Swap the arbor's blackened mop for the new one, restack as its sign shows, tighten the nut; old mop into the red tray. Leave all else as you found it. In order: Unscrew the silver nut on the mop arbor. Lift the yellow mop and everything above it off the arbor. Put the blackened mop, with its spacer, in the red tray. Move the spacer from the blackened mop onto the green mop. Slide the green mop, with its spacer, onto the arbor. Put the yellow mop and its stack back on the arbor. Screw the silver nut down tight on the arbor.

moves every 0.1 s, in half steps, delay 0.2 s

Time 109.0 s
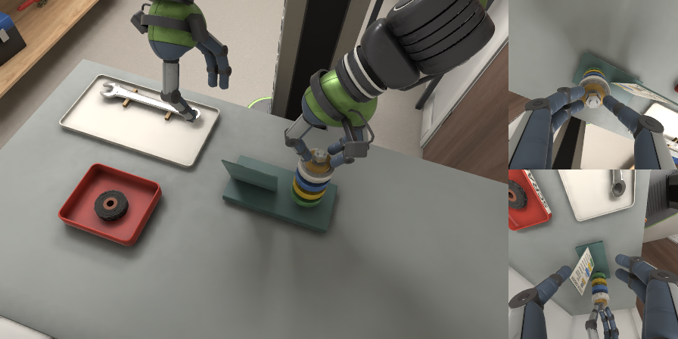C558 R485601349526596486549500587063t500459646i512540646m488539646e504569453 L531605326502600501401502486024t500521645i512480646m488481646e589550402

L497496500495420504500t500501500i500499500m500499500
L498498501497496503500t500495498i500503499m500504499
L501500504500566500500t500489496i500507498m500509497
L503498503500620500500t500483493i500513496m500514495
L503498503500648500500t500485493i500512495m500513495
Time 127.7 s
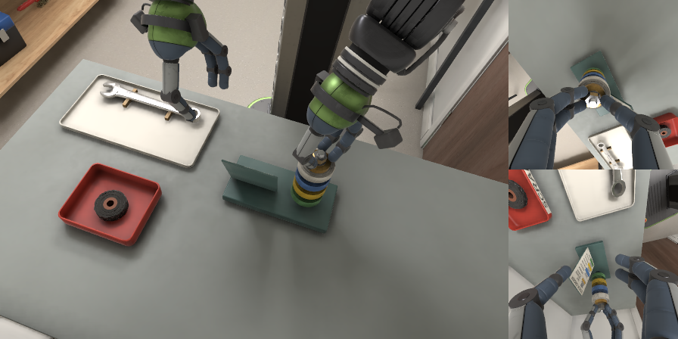C558 R485601349526596486549500587063t500459646i512540646m488539646e504569453 L531606326500600500427500432017t500518645i512484646m488484646e590555411

L501498504500640500500t500486495m500512496
L501498504501658502500t500489496i500505499m500510497
L501498507501664502500t500488495
L502498506501668504500t500489496i500503498m500508497
L502498506501668504500t500491497i500503499
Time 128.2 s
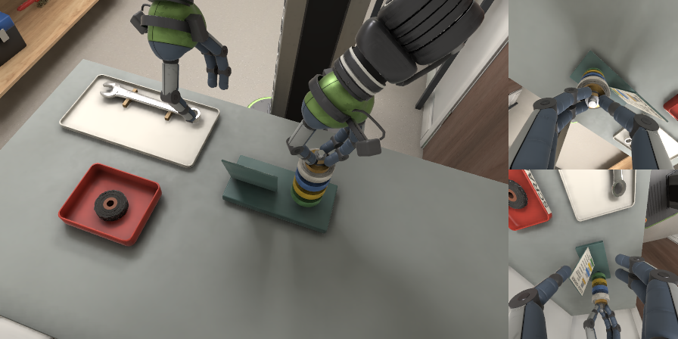C558 R485601349526596486549500587063t500459646i512540646m488539646e504569453 L530606326502600500400502495011t500515644i512489645m488487646e589549401

L505498506500668503500i500503499m500507497
L506496508497668503500t500492497i500502499
L506496508497650503500t500495499i500501500m500504499
L506496508497610503500t500499500i500500499m500501500
L505496506501546502500t500501500i500498500m500498500
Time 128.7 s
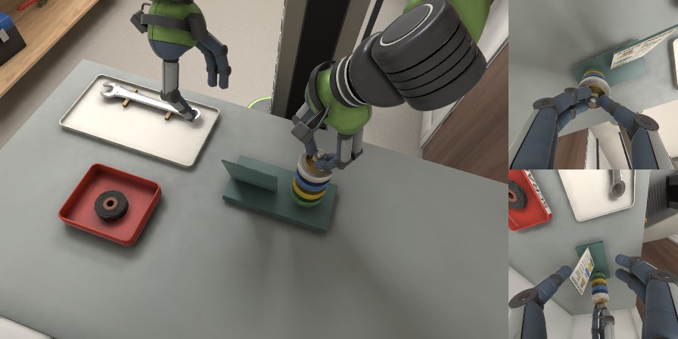C558 R485601349526596486549500587063t500459646i512540646m488539646e504569453 L530606326500600496442503581011t500516644i512489645m488487646e582534389

L504496505504466499500t500502500i500497500m500497500
L504498502509402498500t500503500i500496501m500496500
L503498503509360498500t500503499i500496500
L501498504507344499500
L499496506504338502500
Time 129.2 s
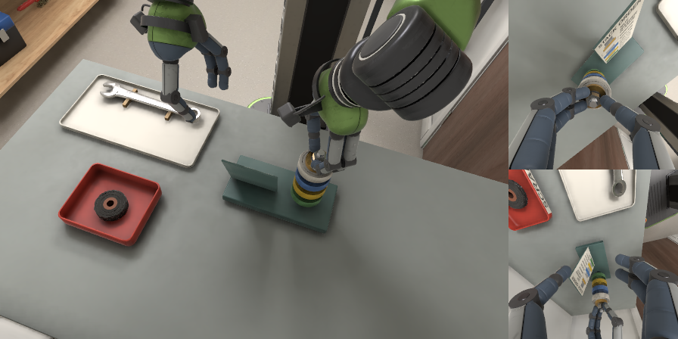C558 R485601349526596486549500587063t500459646i512540646m488539646e504569453 L531606326499600497462503592017t500519645i512486645m488484646e579529385

L501496504503336503500i500498500m500497500
L501496504501334504500t500499501i500498501
L501496504499334506500t500499502i500501502m500504501
L500496503498336504500m500504500
L498496501498354504500t500497501i500503501m500505500
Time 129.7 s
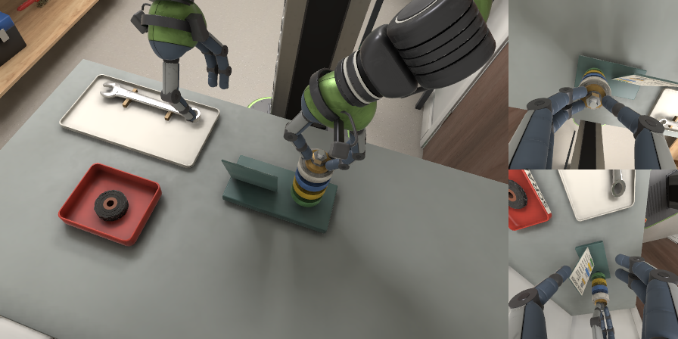C558 R485601349526596486549500587063t500459646i512540646m488539646e504569453 L531606326502600500400502500022t500521644i512482645m488480646e589551403

L497496500497392503500t500499500i500501500m500502500
L497496500497432503500t500494497i500504498m500505498
Lt500492497i500506498m500507498
L501498502498484501500i500506498
Lt500494499m500507498
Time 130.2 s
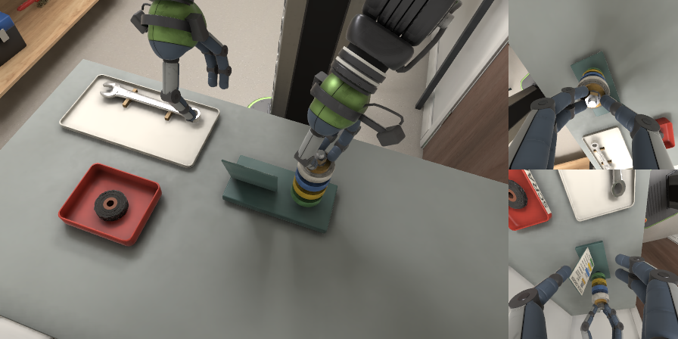C558 R485601349526596486549500587063t500459646i512540646m488539646e504569453 L531606326500600500430501428015t500517644i512486646m488485646e590555411

Lt500494498i500504499m500509497
Lt500493498i500505499
Lm500509497
L500498503500518500500t500495498i500503499m500508497
L501500504500562500500t500496499i500502499m500506498
L501500504500606500500t500498500i500501500m500505499
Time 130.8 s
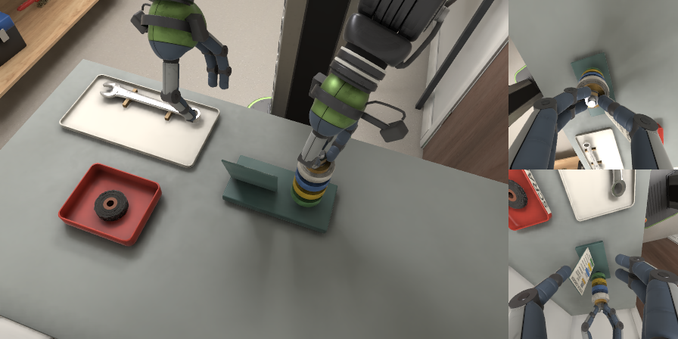C558 R485601349526596486549500587063t500459646i512540646m488539646e504569453 L531606326500600500433500425011t500515644i512488646m488485647e590555411

L501500504500640500500
L501500504501656502500i500501500m500504499
L499498506500662503500i500499500m500503499
L499498506501666504500t500497499m500502499
L502498506501666504500t500498499
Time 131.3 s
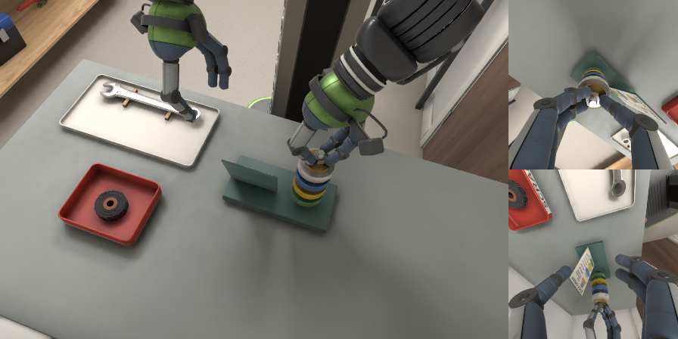C558 R485601349526596486549500587063t500459646i512540646m488539646e504569453 L531606326502600500402502480012t500517645i512488646m488487647e590552405

L502498506500666503500m500502499
L505498506497666503500t500498499i500501500
L505496509494654502500
L505496509494618502500t500499500i500501500m500501500
L505496506498562501500t500501500i500498500m500499500
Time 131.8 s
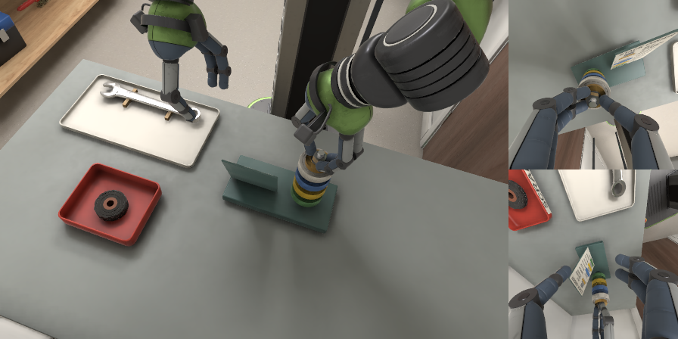C558 R485601349526596486549500587063t500459646i512540646m488539646e504569453 L530606326500600497439502579013t500517645i512487646m488486646e582535389

L504496505503482500500t500503500i500497500m500497500
L501496502507412499500t500504500i500496500m500496500
L501498502507366499500t500505500i500493500m500494500
L500496503507344499500t500503500
L501496504506338501500
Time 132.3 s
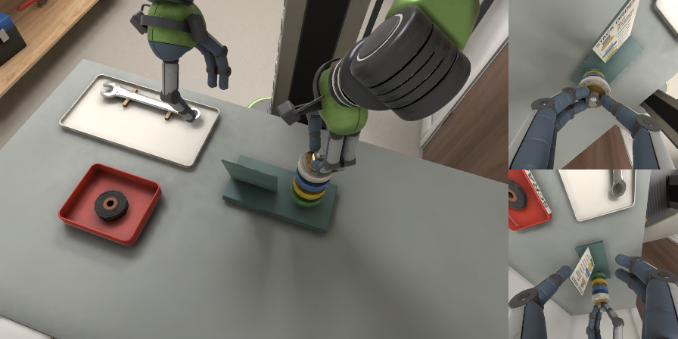C558 R485601349526596486549500587063t500459646i512540646m488539646e504569453 L531606326499600497457502590019t500520645i512484646m488483647e581532387

L501496504503334503500m500498500
L501496504501334504500
L500496503498334504500t500496501i500504501m500505500
L500496503498338504500
L498496501498348504500t500496500i500504500m500505500
